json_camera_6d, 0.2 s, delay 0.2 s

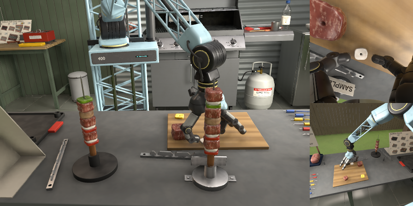R 171 119 870, 5 92 39, 93 -19 32, 48, tips 0 -37 158, 30 125 157, 0 34 160, -30 125 157. Base. Camera 1278, -5 -92 -38
{"arm": {"position": [0.171, 0.119, 0.870], "rotation": [-0.364, -0.346, 0.865, 0.930, -0.185, 0.317], "gripper": 0.048, "thumb": [0.000, -0.037, 0.158], "index": [0.030, 0.125, 0.157], "middle": [0.000, 0.034, 0.160], "ring": [-0.030, 0.125, 0.157]}, "base": [0.000, 0.000, 0.000]}

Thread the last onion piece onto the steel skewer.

{"arm": {"position": [0.171, 0.126, 0.873], "rotation": [-0.364, -0.343, 0.866, 0.930, -0.185, 0.318], "gripper": 0.048, "thumb": [0.000, -0.038, 0.158], "index": [0.030, 0.124, 0.157], "middle": [0.000, 0.034, 0.159], "ring": [-0.030, 0.124, 0.157]}, "base": [0.000, 0.000, 0.000]}
